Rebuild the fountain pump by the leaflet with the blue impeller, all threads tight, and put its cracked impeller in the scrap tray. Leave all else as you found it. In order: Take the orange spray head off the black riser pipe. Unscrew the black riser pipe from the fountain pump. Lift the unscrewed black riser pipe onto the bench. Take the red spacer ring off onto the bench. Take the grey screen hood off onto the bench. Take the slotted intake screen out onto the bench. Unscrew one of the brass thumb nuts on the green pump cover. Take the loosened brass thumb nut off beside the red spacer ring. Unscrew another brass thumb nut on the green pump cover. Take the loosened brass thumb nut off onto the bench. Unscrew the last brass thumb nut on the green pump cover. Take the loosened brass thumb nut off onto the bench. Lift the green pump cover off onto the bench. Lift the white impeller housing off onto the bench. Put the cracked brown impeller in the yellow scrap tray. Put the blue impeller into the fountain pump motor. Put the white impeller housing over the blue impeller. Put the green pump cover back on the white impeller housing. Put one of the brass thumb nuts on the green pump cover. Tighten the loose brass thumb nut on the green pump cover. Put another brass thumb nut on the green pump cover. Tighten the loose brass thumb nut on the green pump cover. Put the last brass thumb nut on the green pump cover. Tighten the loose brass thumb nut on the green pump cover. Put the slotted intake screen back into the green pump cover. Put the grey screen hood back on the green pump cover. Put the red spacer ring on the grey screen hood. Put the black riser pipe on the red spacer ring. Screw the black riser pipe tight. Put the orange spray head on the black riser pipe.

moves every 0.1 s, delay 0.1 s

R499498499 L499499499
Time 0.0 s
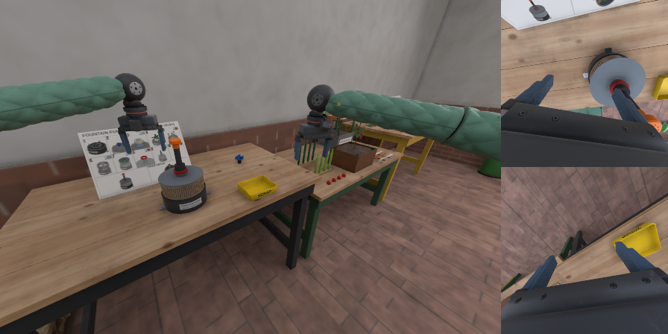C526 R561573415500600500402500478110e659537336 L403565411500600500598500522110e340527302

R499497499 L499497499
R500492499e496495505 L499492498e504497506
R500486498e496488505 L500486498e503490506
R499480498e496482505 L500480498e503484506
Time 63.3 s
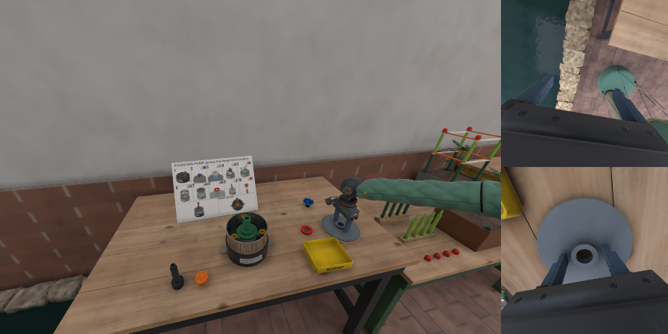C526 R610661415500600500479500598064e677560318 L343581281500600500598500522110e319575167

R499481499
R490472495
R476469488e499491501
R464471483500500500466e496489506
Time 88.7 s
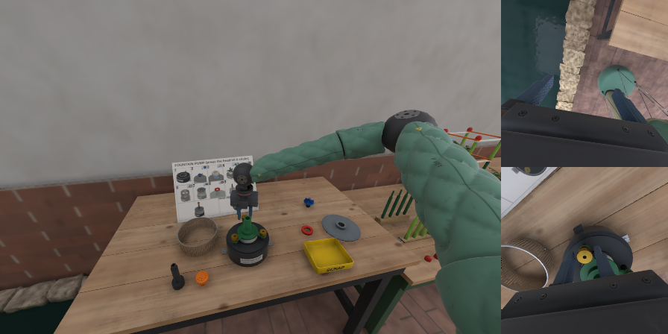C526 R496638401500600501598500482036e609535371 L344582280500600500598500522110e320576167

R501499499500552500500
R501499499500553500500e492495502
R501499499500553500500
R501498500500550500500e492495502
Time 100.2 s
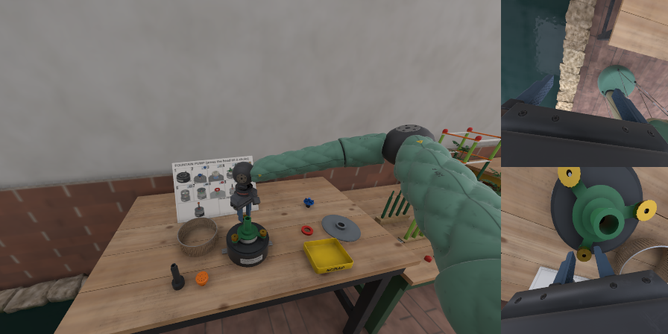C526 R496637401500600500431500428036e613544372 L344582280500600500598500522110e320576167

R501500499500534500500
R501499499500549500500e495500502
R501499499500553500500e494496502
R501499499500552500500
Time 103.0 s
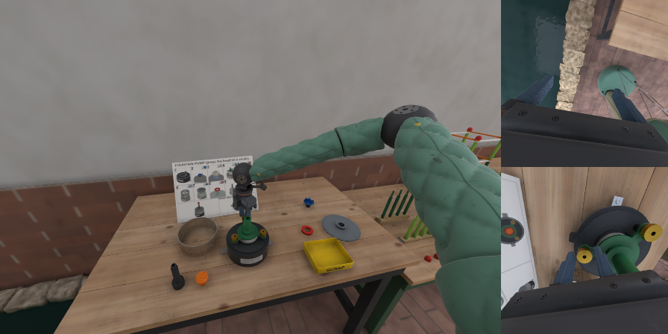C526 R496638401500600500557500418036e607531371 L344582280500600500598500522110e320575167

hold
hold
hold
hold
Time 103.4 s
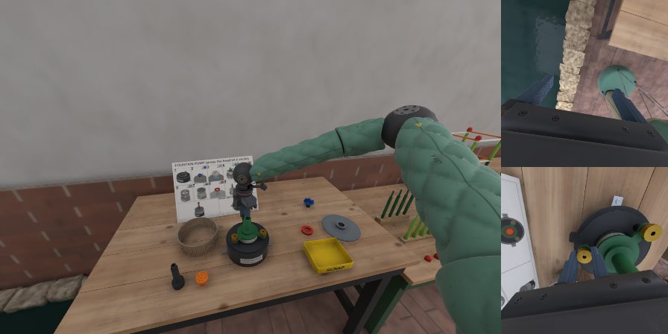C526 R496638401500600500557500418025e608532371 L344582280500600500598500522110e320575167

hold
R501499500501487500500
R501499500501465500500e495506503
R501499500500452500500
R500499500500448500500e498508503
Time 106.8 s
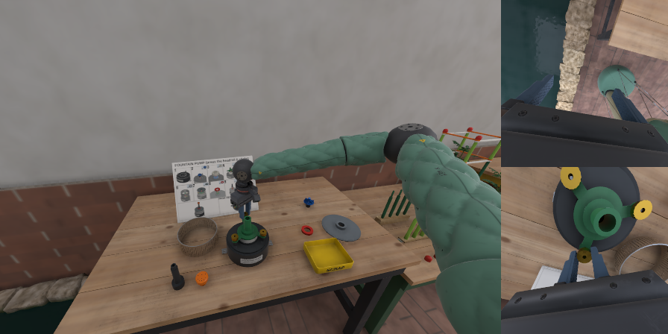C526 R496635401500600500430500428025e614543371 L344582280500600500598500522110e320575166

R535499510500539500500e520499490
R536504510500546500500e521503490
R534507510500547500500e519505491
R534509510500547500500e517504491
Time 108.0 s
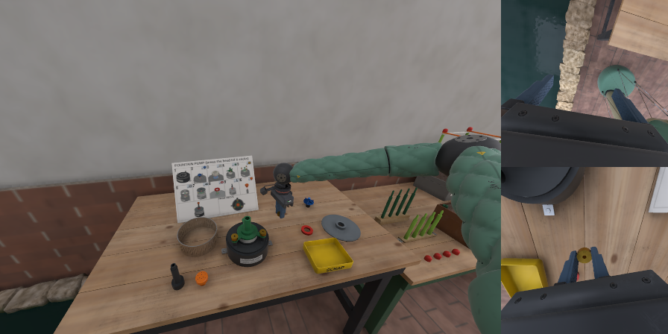C526 R537645415500600500467500594025e641548356 L344581280500600500598500522110e319576167

R522529506500536500500e504515499
R517534504500523500500e500517502
R509527502501511500500e495512505
R503518500
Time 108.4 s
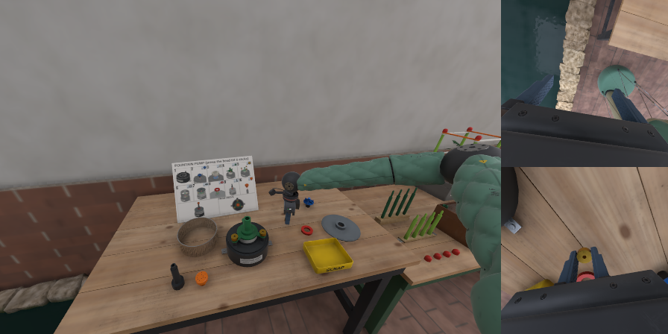C526 R547658418500600499521501598025e644553354 L344582280500600500598500522110e319576167

R501508499
hold
hold
hold
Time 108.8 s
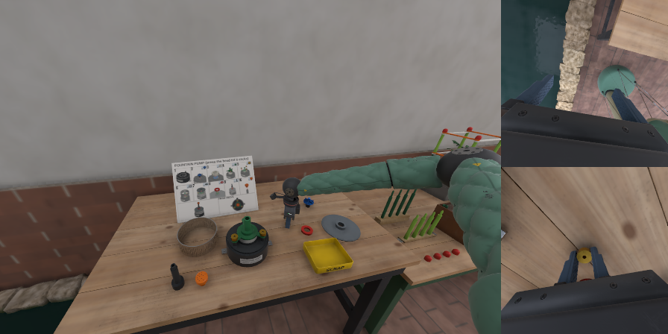C526 R547664418500600500523500597025e644555355 L344582280500600500598500522110e319576166

R501500499500500500515
hold
hold
hold
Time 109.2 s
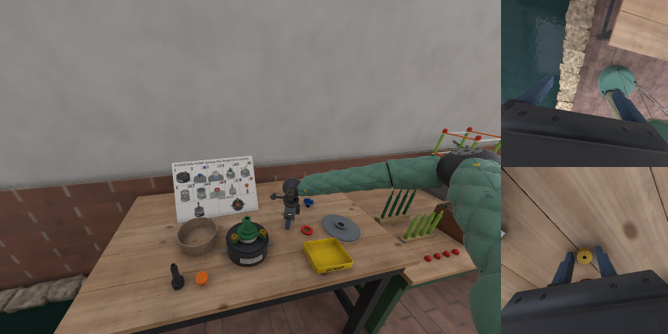C526 R547664418500600500523500597040e644555355 L344582280500600500598500522110e319576167

R501496499
R500486499
R498475498500502500500
R489465491500511500500
R480460484500521500500e493481503
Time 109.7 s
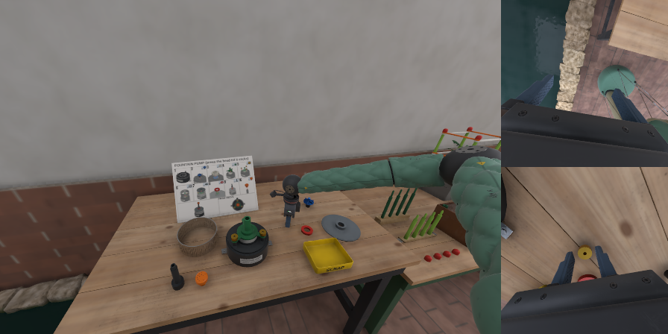C526 R547659417500600500525500597040e644553354 L344582280500600500598500522110e319576166

R474460480500531500500
R470460478500539500500
R467462476499543501500e485482508
R467464476499544501500e480479510
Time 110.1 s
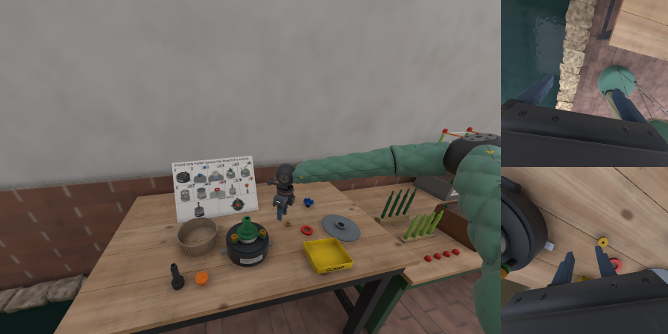C526 R536641410500600501564500577040e642545355 L343582280500600500598500522110e319576167

R466465475500544500500
R465466474500544500500
R464469473499543500500e474480512
R463472472499543500500e469477513
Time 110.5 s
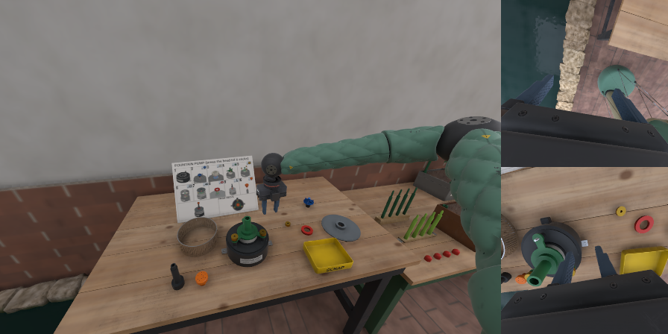C526 R520626399500600501598500520040e635535358 L344582280500600500598500522110e319575167

R461475471500544500500e468477513
R460479470500544500500e464479514
R459489470500544501500e460483515
R460501470500543501500e457488516
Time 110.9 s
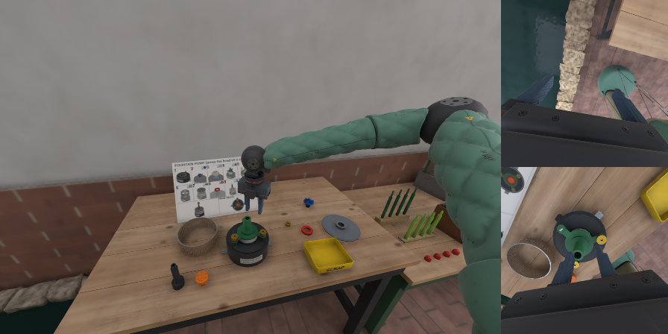C526 R505616388500600501593500463040e622525363 L344582280500600500598500522110e319575167

R469520476499539500500e460498517
R479536483500534500500
R490544491500522501500
R498541497500509501500
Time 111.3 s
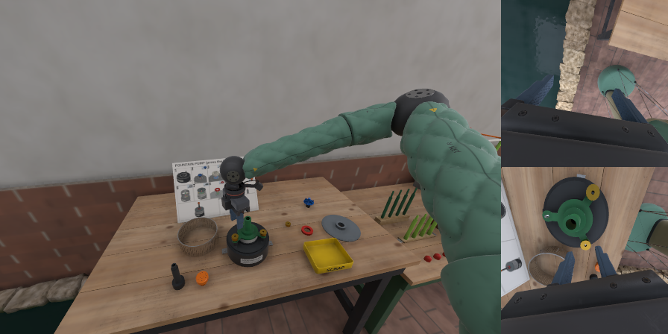C526 R489624376501600501548500412040e606523369 L344582281500600500598500522110e320575167

R501531498
R501519499e490511506
R500508499
R501502499
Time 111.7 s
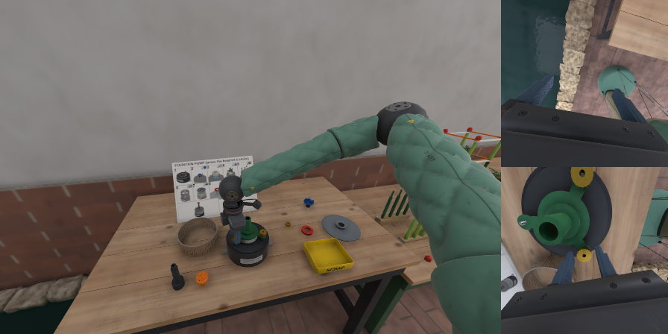C526 R487638375500600500541500409040e602530372 L344581280500600500598500522110e320575167

hold
hold
hold
hold
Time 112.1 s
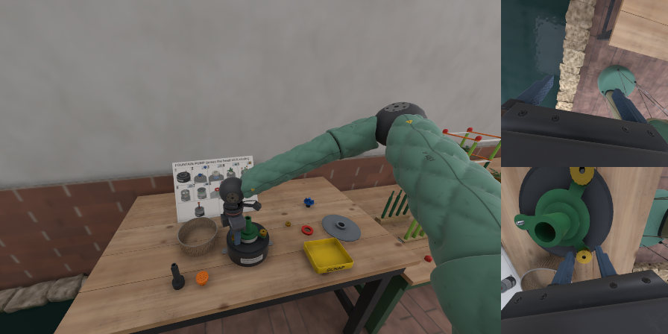C526 R488639375500600501541500409040e602530373 L344581280500600500598500522110e320575167

R501498499500500500460
hold
hold
R501499499
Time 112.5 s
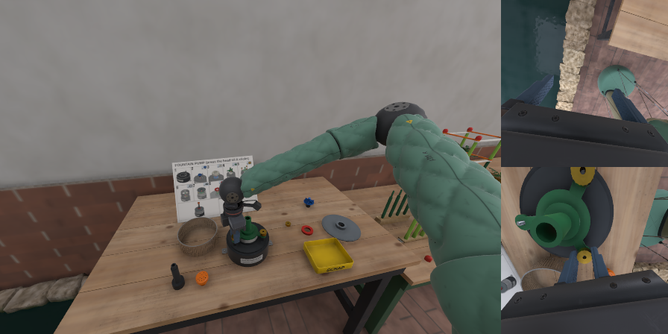C526 R487639375500600501541500409025e602530373 L344581280500600500598500522110e320575167

R501499499500497500500
R501499499500478500500
R501499499500457500500e498505502
R501499499500447500500
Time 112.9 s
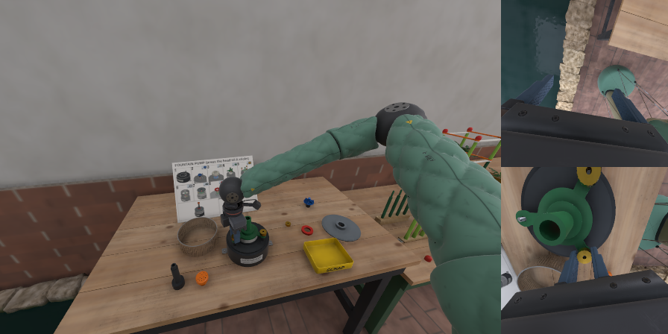C526 R487639375500600501547500412024e602531373 L344581280500600500598500522110e320575167

R501499499500447500500e498505502
R501499499500448500500
R501499499500448500500
R501499499500447500500e498505502
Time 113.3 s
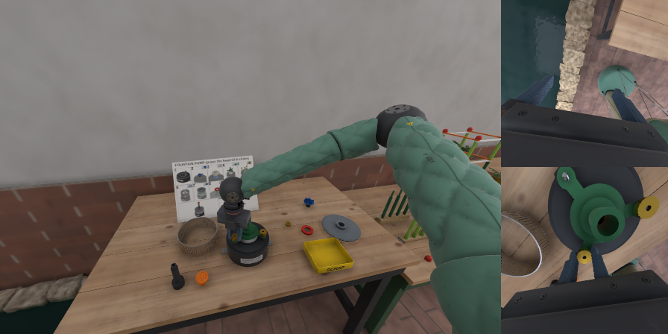C526 R487639375500600501598500481024e603532373 L344581280500600500598500522110e320575167

R501499498500446500500
R501499498500446500500
R501499498500447500500e497504502
R501499499500446500500
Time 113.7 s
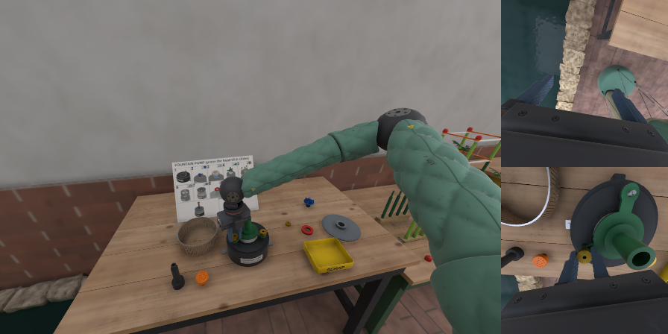C526 R487639375499600500582500558024e604534373 L344581280500600500598500522110e320575167

R501499499500447500500
R502499499500447500500e497504502
R502499499500446500500
R502499499500447500500
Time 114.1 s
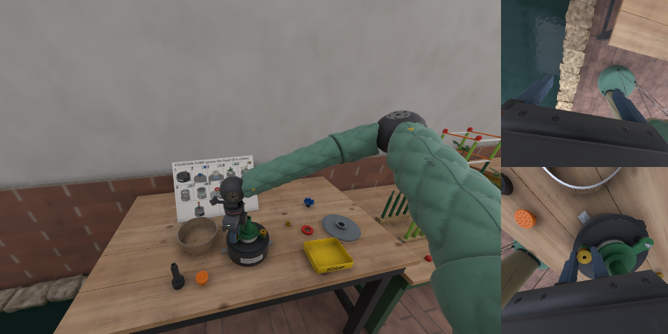C526 R487639375499600500513500599024e605535373 L344581280500600500598500522110e320575167

R502498499500447500500e496504502
R502498499500446500500
R501498499500446500500
R502497499500445500500e496504502
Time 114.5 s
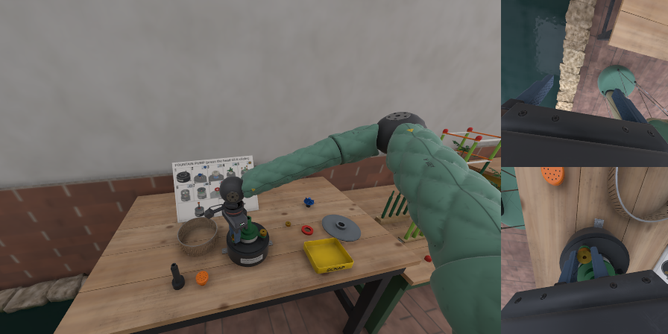C526 R487639375500600499446500584024e605537373 L344581280500600500598500522110e320575167

R502497499500446500500
R501497499500447500500e496502502
R501497499500447500500
R501497499500446500500e497503502
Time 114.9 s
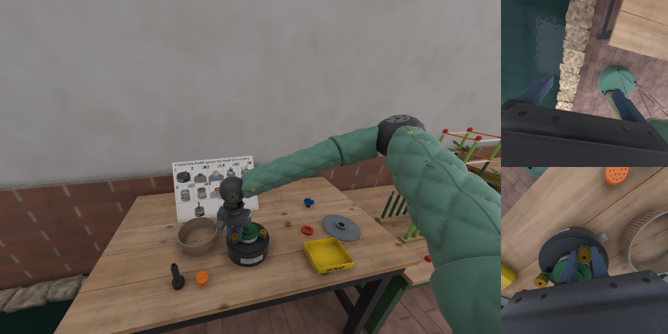C526 R487639375500600499400500507024e605538373 L344582280500600500598500522110e320575167

R501496499500447500500
R501496499500446500500e497503502
R501496499500450500500e498500501
R501496499500469500500
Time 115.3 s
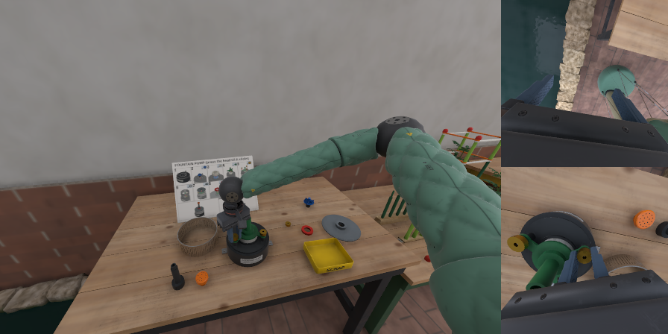C526 R487639375501600500427500432024e606539373 L344582280500600500598500522110e320575166

R501496499500490500500
hold
hold
R501496499500500500512
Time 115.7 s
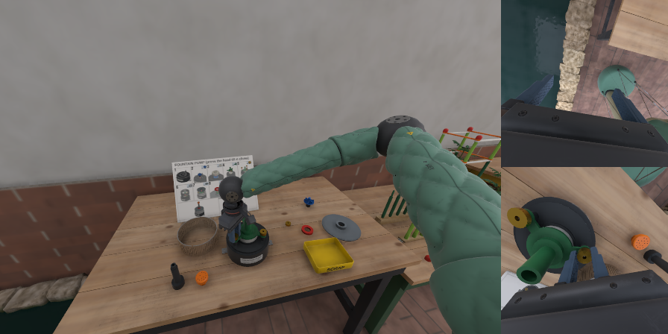C526 R487638375501600500449500414024e606539373 L344581280500600500598500522110e320575167

hold
hold
hold
R502500500500504500500
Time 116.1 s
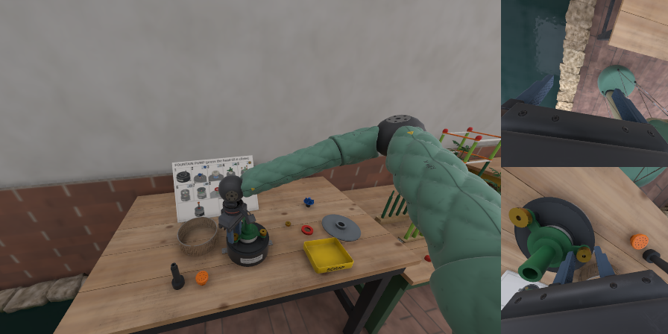C526 R487637375501600500449500414036e606538373 L344581280500600500598500522110e320575167

R501500500500523500500
R501499499500543500500e496500502
R501499499501551500500
R501499499501554500500e496500502
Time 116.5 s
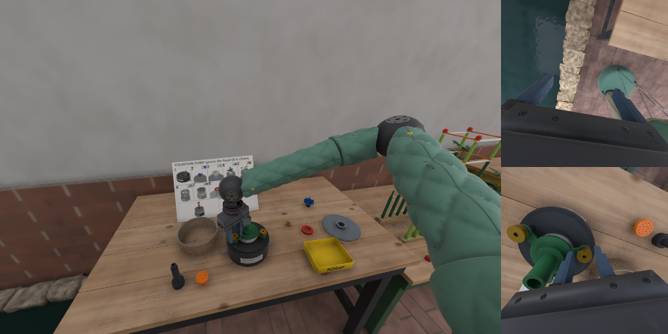C526 R487638375501600499423500436036e605538373 L344581280500600500598500522110e320575167

R501499499500554501500e496499501
R501498499500554501500
R501499499500554500500e497499501
R501499499500554500500
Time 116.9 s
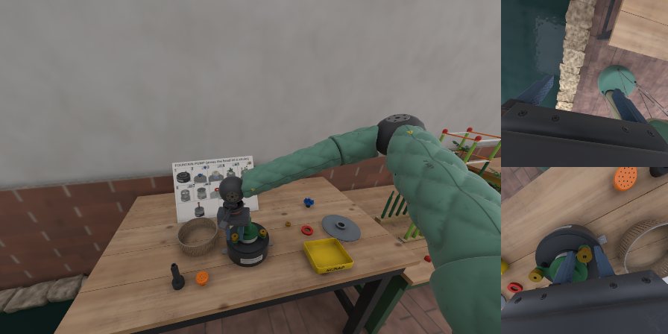C526 R487638375500600500401500513036e605538373 L344582280500600500598500522110e320575167

R501499500500553500500e497498501
R501498500500552500500
R501498499500552500500
R501499499500553500500e495499502
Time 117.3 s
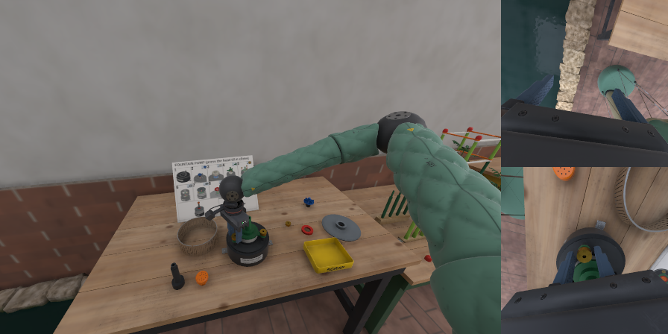C526 R487638375500600499434501575036e605536373 L344581280500600500598500522110e320575167

R501500499501554500500
R501499499501553500500e496497501
R501500499500554500500
R501499500500554500500e496497501
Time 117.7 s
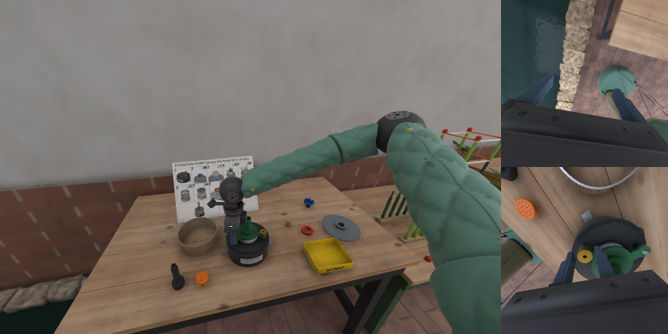C526 R487638375500600500519500598036e604535373 L344582280500600500598500522110e320575167

R501499499500553500500
R501498499500552500500
R501499499500553500500e495498502
R501499499501553500500
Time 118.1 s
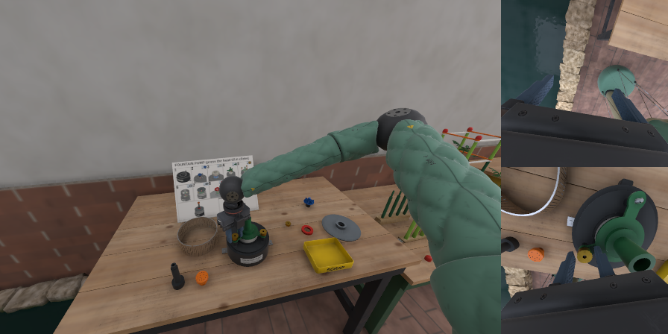C526 R487638375500600500579500561036e604534373 L344581280500600500598500522110e320575167

R501499499501554500500e494495501
R501499499500554500500
R501498500500554500500
R501499500500554500500e494498502
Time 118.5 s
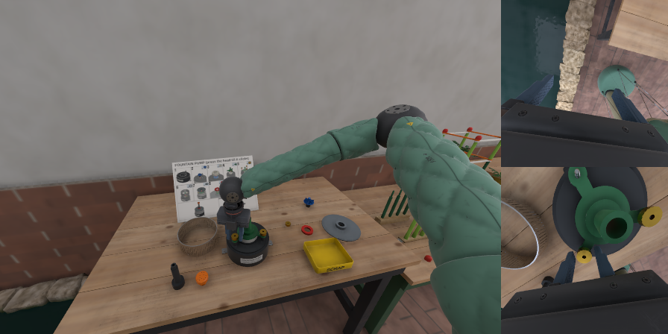C526 R487639375500600500599500485036e603532373 L344581280500600500598500522110e320575167

R502500499500553500500
R501499499500549500500e494496501
R501499499500531500500
R501498500500511500500
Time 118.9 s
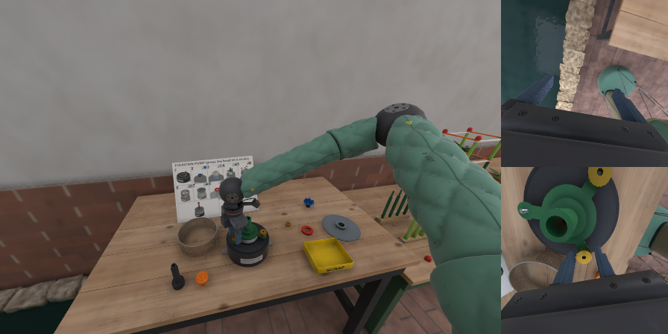C526 R487639375500600500557500418036e602530373 L344582280500600500598500522110e320576167

hold
R502499499500500500464
hold
hold
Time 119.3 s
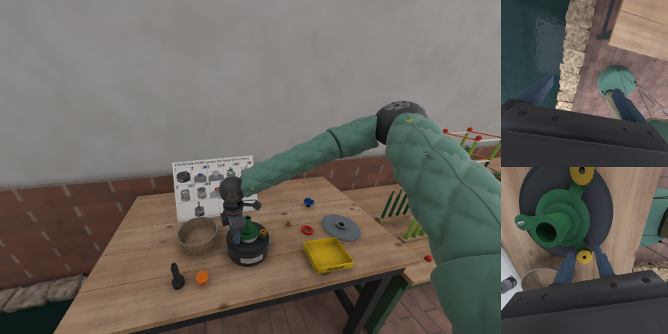C526 R487638375500600500540500409036e602529373 L344581280500600500598500522110e320575167

hold
R501498499500496500500
R501498499500477500500
R501498499500457500500e498507503
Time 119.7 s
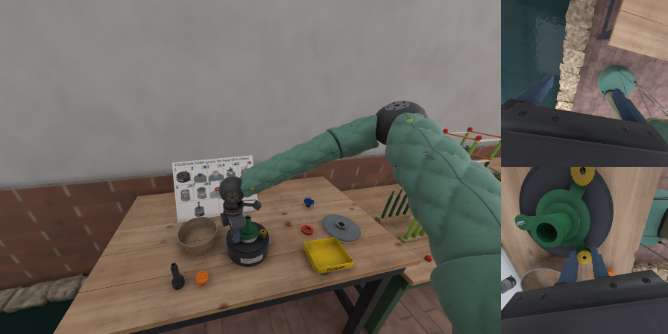C526 R488639375500600500543500410025e602529372 L344581280500600500598500522110e320575167

R501498499500448500500e498504502
R501498499500447501500
R501498499500446501500e499507502
R501498498500446500500
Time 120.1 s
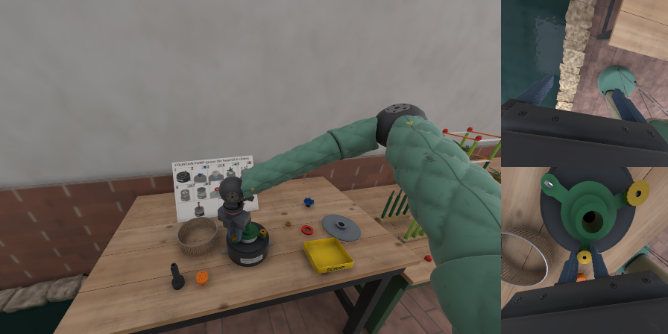C526 R487638375500600500592500461025e603531373 L344581280500600500598500522110e320575167

R501498498500447500500e498505502
R501498498500446500500
R501498498500447500500e499506502
R501498498500447500500
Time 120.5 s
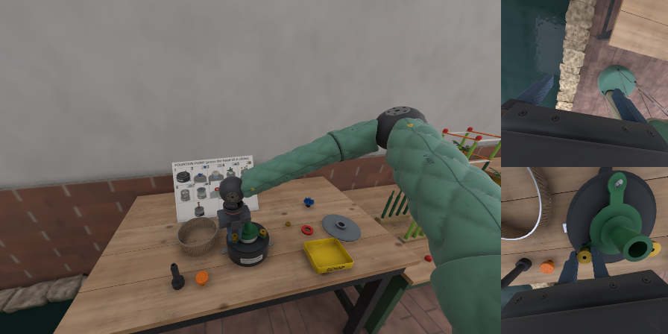C526 R487638375500600500591500541025e604533373 L344581280500600500598500522110e320575167

R501498498500446500500e499504502
R502498498500447500500
R502498499500447500500e498505502
R502498499500446500500
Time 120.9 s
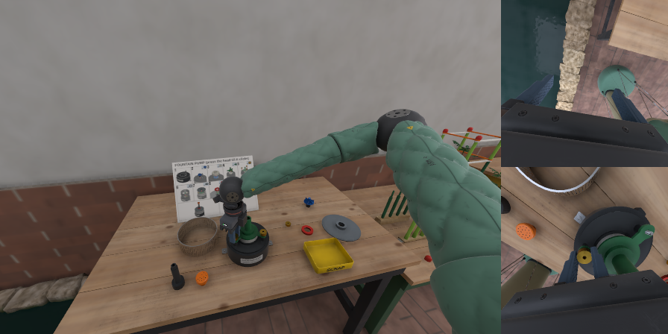C526 R487639375500600500533500594025e604535373 L344581280500600500598500522110e320575167

R502498499500445500500e497505502
R502498499500447500500
R502498499500447500500e496504502
R502497499500446500500
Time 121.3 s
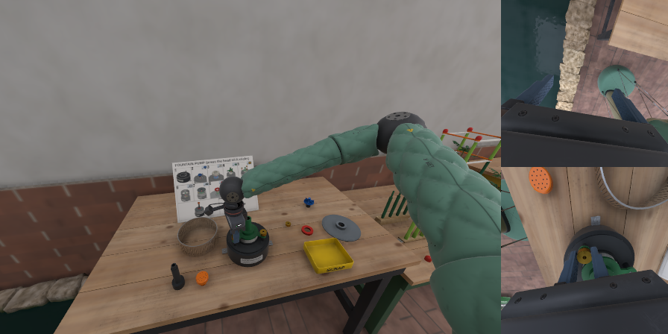C526 R487639375500600500454500589025e605537373 L344582280500600500598500522110e320575167

R502497499500447500500e495505502
R502497499500447500500
R502497499500447500500e495504502
R501496499500447500500
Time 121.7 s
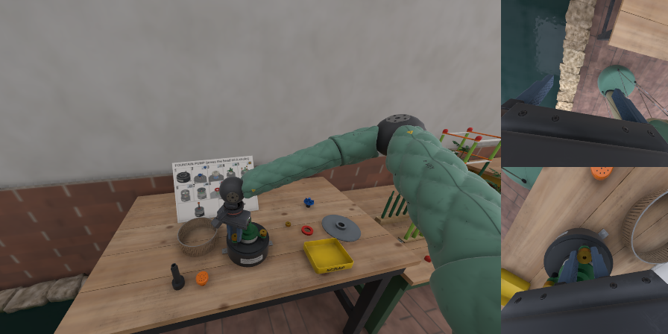C526 R487639375500600500403500526025e606538373 L344582280500600500598500522110e320575167

R501496499500447500500e495503502
R501496499500447500500e497500501
R501496499500447500500e497500501
R501496499500451500500
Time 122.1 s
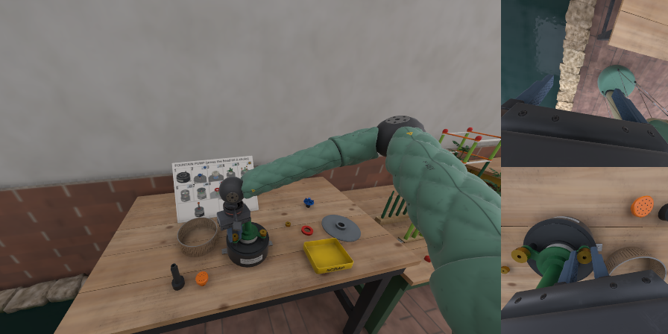C526 R487639375500600500415500448025e605538373 L344582280500600500598500522110e320576166

R501495499500470500500
R501495499500489500500
hold
hold
